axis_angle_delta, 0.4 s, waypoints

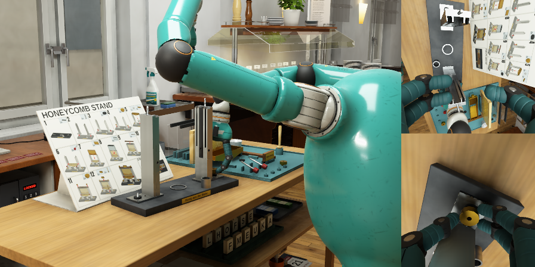R 460 149 54, -3 21 -98, -83 -55 -9, 23, tips 0 -20 145, 12 21 146, -12 20 146. L 428 321 364, 31 -1 -95, 94 12 31, 38, tips 0 28 129, 12 -27 131, -12 -27 131. Base. Camera -744 1210 480, 75 -63 -19, -64 -77 0

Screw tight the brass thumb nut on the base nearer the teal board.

right position: 0.0 0.0 0.0; rotation: 0.09 -0.24 0.97 4.9; gripper: 0.4; thumb: 0.0 1.5 -0.6; index: 0.0 -1.1 -0.4; middle: 0.0 -1.1 -0.4
left position: 0.0 0.0 0.0; gripper: 3.8; thumb: 0.0 0.0 0.0; index: 0.0 0.0 0.0; middle: 0.0 0.0 0.0
base: 0.0 0.0 0.0
